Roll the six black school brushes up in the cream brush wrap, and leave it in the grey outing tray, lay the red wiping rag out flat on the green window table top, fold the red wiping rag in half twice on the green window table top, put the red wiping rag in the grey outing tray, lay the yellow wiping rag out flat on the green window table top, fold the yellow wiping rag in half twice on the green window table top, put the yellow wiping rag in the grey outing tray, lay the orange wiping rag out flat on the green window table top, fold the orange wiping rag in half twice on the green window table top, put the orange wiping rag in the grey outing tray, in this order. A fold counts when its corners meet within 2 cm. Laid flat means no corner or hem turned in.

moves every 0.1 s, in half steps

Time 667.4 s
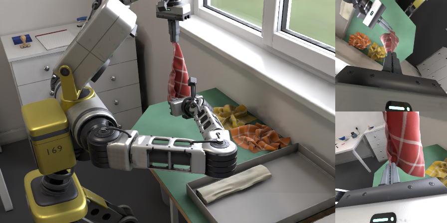C530 R495674572459532585590500543002e525649453 L498621583501600496418503557002e436597608

R519490475482500492500 L502502501490482499500
R522488474480500489500 L504504501488482498500
R526486473479500488500 L506508502488482498500
R527484471478500490500 L506510502488480498500
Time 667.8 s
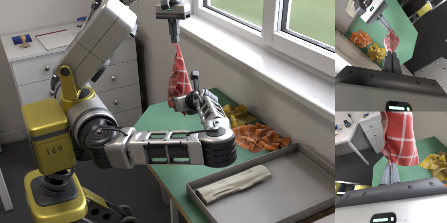C530 R500671566462546580590499543002e523639451 L498622583504599489411509545002e435599610

R530484468478500490500 L507512504488480498500
R532482469480500489500 L511514506488482498500
R532480469480500489500 L511514506487482500500e494508511
R532480469478500490500 L513516505487480502500e494508511
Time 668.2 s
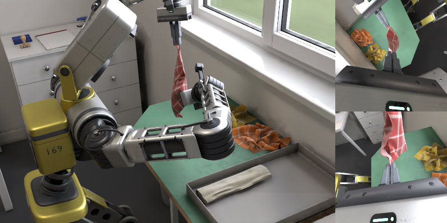C530 R507667560466560572590499543002e521631448 L500625584506598480406512532002e434601613

R534478469478500490500 L513516505487480500500
R535476472478498490500 L514520507487482500500
R535476472480498491500 L514522507487482502500
R536474474480500489500 L514522507487482502500
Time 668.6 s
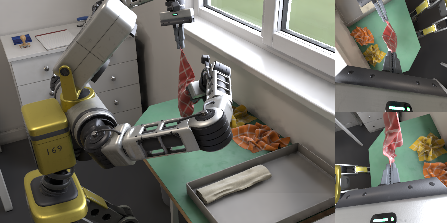C530 R514662553470573561590500544002e519625448 L503629586509596472402514517002e433603616

R536474476479500488500e489464513 L514522507487482502500
R535474478479500488500e490464518 L514520507487482502500
R535474478478500490500e491468520 L516520508487482502500
R536472481480500491500 L516522508487482502500
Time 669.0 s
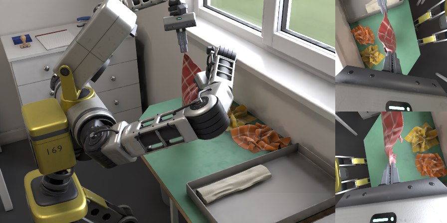C530 R522657548476584549590499544002e517618452 L507633587512593464401514502002e433607619

R535472484480500491500 L514522507486482504500
R532474486479500488500 L514520507486482504500
R530476487479500488500 L514518507486482504500
R529476491480500489500 L513518506486482504500
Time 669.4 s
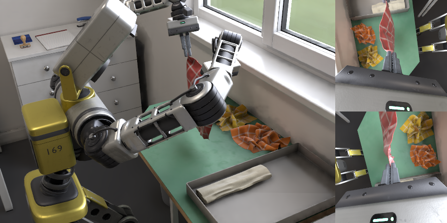C530 R529651545483592536590499544002e515613458 L510638589515589457401510488002e433610622

R528476493480500491500 L513518506485484506500
R525478494478500490500 L511516504485484506500
R523482495480498491500 L509514503487484506500
R518484496482498490500 L509512505488486504500
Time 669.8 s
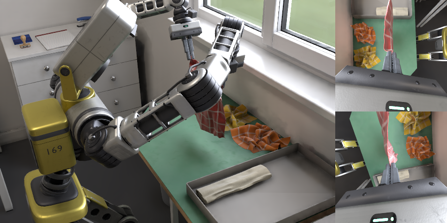C530 R534646544489597522589500545002e513608467 L512641590517585450403505475002e433614624

R516486495486500491500 L509512505490488503500
R512488496489500494500 L506508502492492504500e504518508
R509490499492500497500 L504504501495494502500
R506494500 L504504501
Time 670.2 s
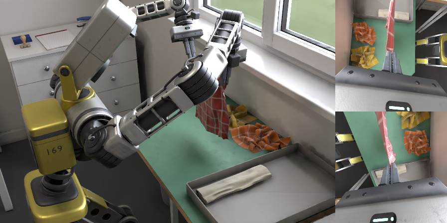C530 R537644543494599513589500545002e512606472 L513643590518582446405500469002e434617626

R503498499498500499500
L500500500500500500500
hold
hold
